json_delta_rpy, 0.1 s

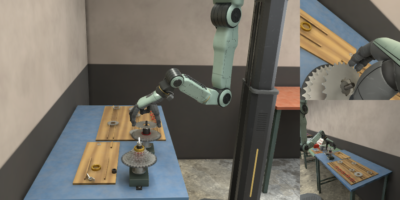R 434 193 163, 1 -10 -99, 100 -1 1, 102, tips 20 -7 149, 30 114 150, 8 115 150, -13 51 70. Base. Camera 298 1452 678, 9 -95 -30, -99 -10 2

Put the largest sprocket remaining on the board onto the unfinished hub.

{"arm": {"position": {"x": 0.2, "y": 0.0, "z": -7.9}, "rotation": {"roll": -0.2, "pitch": 0.0, "yaw": 0.1}, "grip": 0.76, "thumb": {"thumb_x": -0.9, "thumb_y": -0.5, "thumb_z": -0.2}, "index": {"index_x": 1.5, "index_y": -0.3, "index_z": 0.5}}}
